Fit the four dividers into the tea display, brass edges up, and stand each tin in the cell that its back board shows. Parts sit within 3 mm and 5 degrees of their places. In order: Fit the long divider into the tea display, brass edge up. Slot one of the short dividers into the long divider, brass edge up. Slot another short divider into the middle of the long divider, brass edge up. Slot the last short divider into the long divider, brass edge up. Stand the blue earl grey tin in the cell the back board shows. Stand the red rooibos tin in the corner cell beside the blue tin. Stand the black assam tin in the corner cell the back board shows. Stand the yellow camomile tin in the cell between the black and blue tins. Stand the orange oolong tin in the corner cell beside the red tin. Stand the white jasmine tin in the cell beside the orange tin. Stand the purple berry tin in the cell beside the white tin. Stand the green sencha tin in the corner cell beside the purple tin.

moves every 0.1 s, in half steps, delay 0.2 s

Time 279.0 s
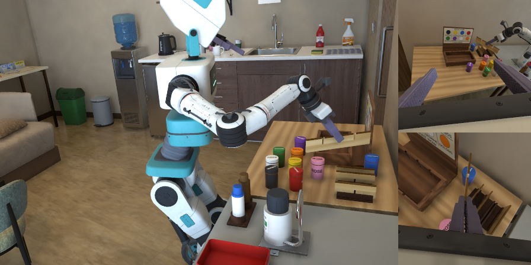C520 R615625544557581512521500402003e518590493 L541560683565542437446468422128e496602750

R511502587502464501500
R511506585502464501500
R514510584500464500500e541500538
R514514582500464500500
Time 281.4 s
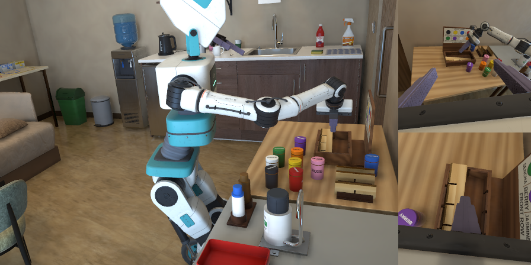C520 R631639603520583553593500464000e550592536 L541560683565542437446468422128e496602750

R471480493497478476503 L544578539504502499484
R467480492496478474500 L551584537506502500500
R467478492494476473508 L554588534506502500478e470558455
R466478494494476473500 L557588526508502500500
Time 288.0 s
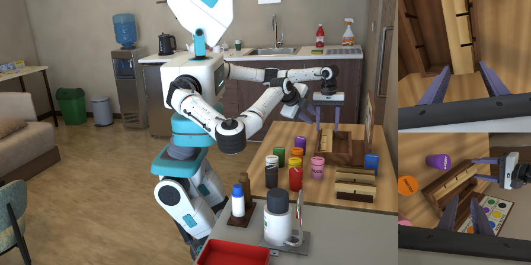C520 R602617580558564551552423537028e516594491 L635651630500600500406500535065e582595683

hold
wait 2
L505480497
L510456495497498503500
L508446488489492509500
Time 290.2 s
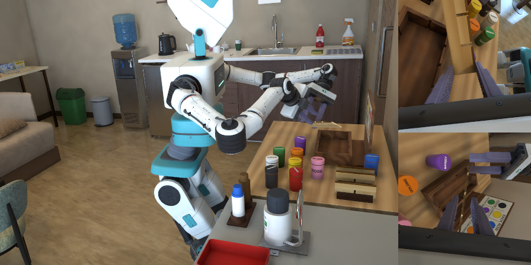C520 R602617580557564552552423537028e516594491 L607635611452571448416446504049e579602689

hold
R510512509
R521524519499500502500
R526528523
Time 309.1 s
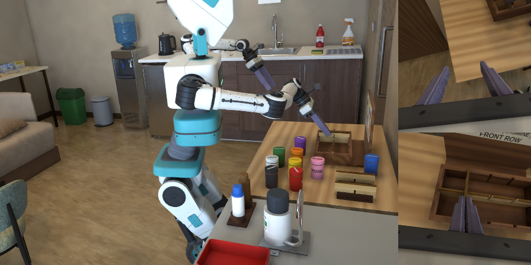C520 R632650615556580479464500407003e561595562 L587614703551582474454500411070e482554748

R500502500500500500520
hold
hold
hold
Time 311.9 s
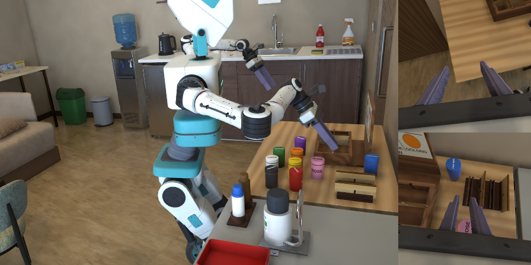C520 R613635544555580478463500407023e536587498 L587614703551582473454500411070e482555748

R500536458
R502522480
hold
hold
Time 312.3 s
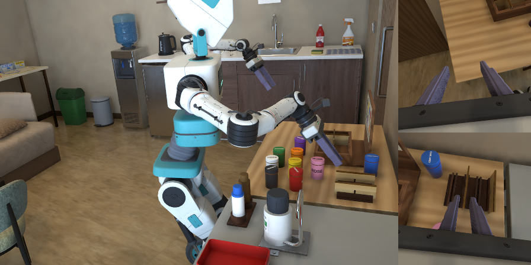C520 R612643531555581478463500407023e525589490 L587614703551582474454500411070e482555748

hold
R511514497
R523528495e510502507
R526536491
R524534491
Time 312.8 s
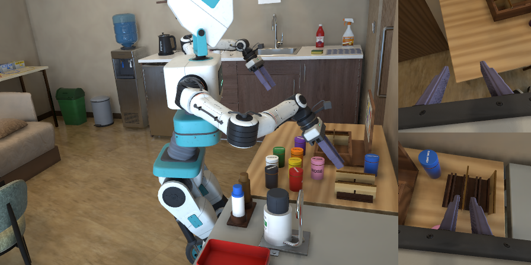C520 R614646530555581478462500407023e525590491 L587614703551582474454500411070e482555748

R519532491
R519524493
R509514497
hold
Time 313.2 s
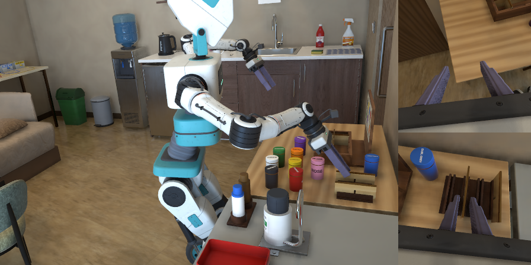C520 R619653528554581478462500407023e527592492 L587614703551582474454500411070e482554748

hold
R500500500500500500477
hold
hold
hold
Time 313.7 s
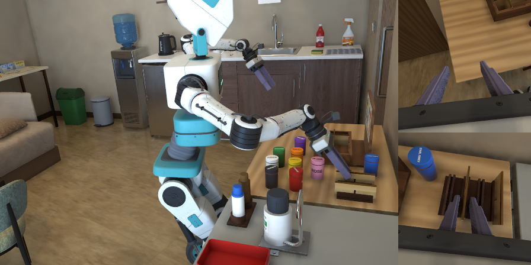C520 R620654528555581478462500407023e527593493 L587614703551582474454500411070e482554748

hold
hold
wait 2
R500476500
R501450504
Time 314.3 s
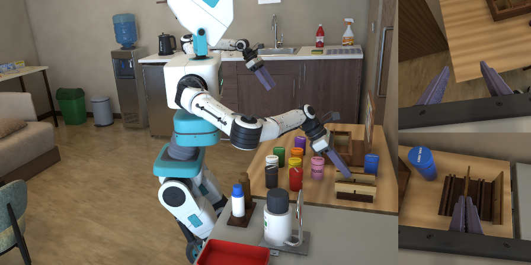C520 R620654528555581478462500407003e527593493 L587614703551582474454500411070e482554748

R503436518
R505432537501500503500
R506440561501500504500
R508450582501500504500
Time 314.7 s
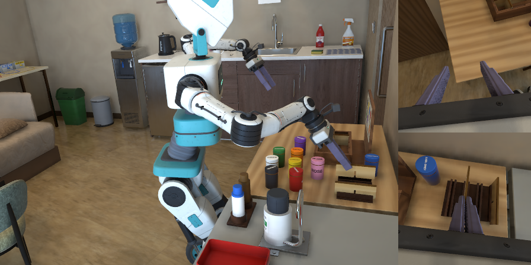C520 R620645530555581478463500407003e528590493 L587614703551582474454500411070e482554748

R511462593501500503500e563480553
R512470596501498503500e561482559
R511480598501498503500
R513486600501500503500
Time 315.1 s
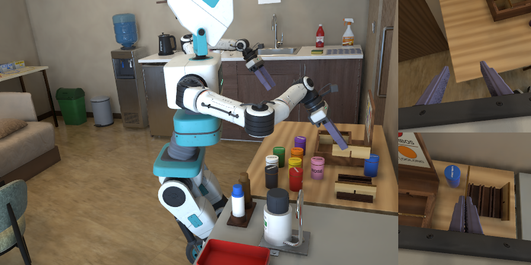C520 R622633546552583479463500407003e540586502 L587614703551582474454500411070e482554748

R512490602501500503500
R512496602501498503500
R511502600501498503500
R511506600503498503500
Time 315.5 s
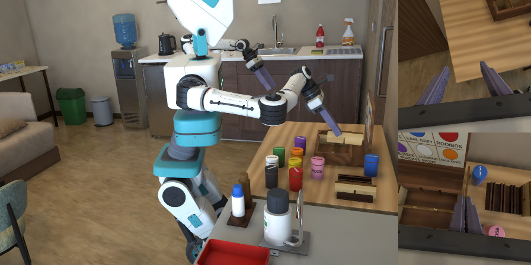C520 R624630569550584480463500407003e553584518 L587614703551582474454500411070e482555748

R511514598
R510522589502500501500
R506528567502500501500
R506528542502498501500
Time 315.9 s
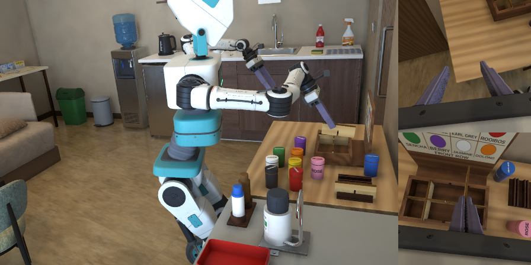C520 R627631591548585481464500407003e560584537 L587614703551582474454500411070e482555748

R503518518
hold
hold
R500500500
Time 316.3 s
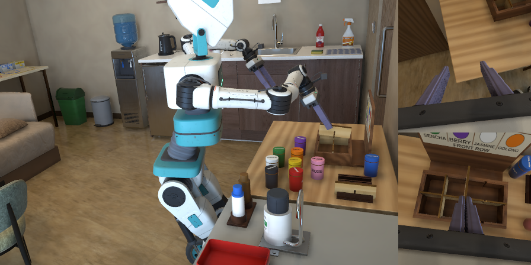C520 R628637601548586482464500407003e562586547 L587614703551582474454500411070e482555748

R500502500
R500510500
R498520499
R500522500
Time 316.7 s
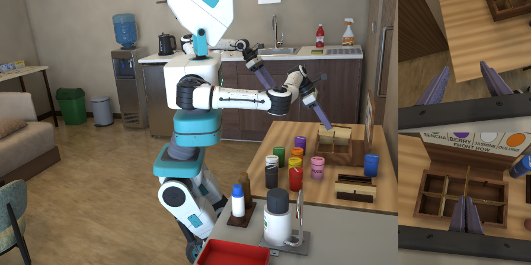C520 R628637601548586482464500407003e562586546 L587614703551582474454500411070e482555748

R500518500499500502500
R503512499
R503508499499500497500
R500508500497500495500
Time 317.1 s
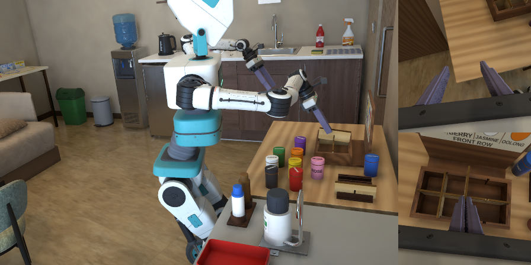C520 R628642601547586482464500407003e562588547 L587614703551582474454500411070e482555748

R497510501498500493500
R497512501498500493500
R497514501498500493500
R497520501498500493500
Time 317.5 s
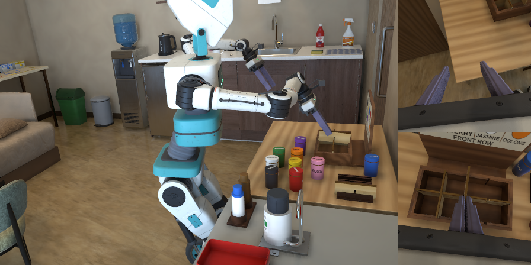C520 R627644601551584481464500407003e561590546 L587614703551582474454500411070e482555748

R496526501498500493500
R497528501
R500528500
R500522500500500500500
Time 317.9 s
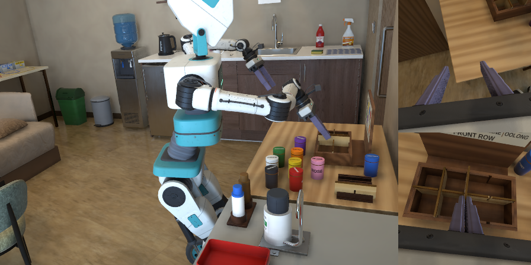C520 R627648601555581479464500407003e561592546 L587614703551582474454500411070e482555748

R500514500
R500506500
R500502500500500500520
hold
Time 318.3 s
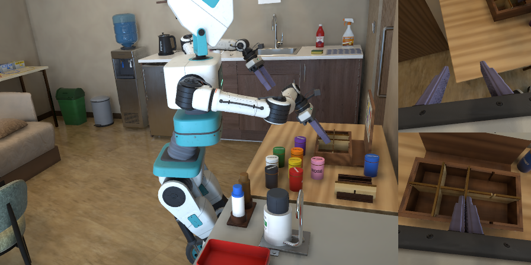C520 R627652601555581479464500407003e560595546 L587614703551582474454500411070e482555748

hold
hold
hold
hold
hold
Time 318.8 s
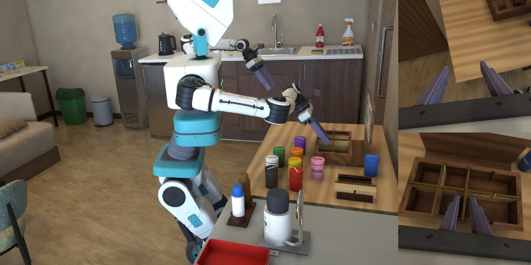C520 R627653601555581479464500407023e560595546 L587614703551582474454500411070e482555748

hold
R500472500
R499444497
R495430488
R492428472
R484434449
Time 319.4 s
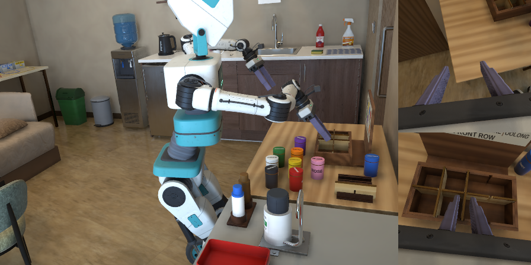C520 R627647601555581479464500407023e561592546 L587614703551582474454500411070e482555748

R478446428
R477462413500502500500
R473476406
R471484405
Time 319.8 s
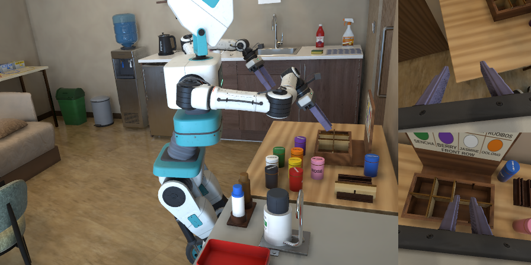C520 R624632591555581479465500406023e560586535 L587614703551582474454500411070e482555748

R471492405
R474498404499502502500
R474504402e442496423
R472508403e435494425
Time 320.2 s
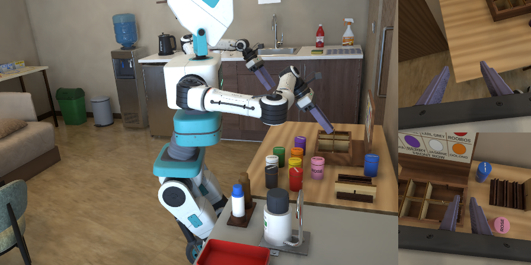C520 R617628570555581479464501407023e551585515 L587614703551582473454500411070e482555748

R474510404
R475514404
R475518404
R475522404
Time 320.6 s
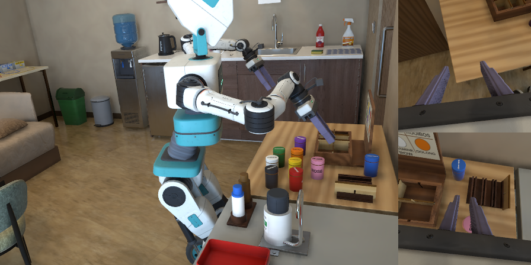C520 R611629548555581479463500407023e536584498 L587614703551582473454500411070e482554748

R479526406499502502500
R482534411
R486538418
R494538439
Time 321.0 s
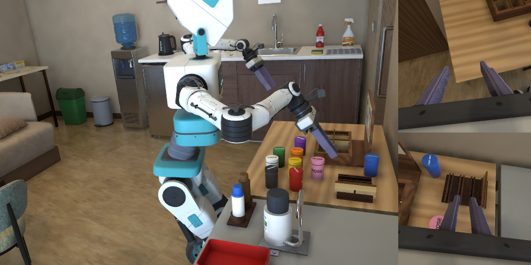C520 R606634527554581478463500407023e519585486 L587614703551582473454500411070e482554748

R501534463
R503520482
hold
R500500500
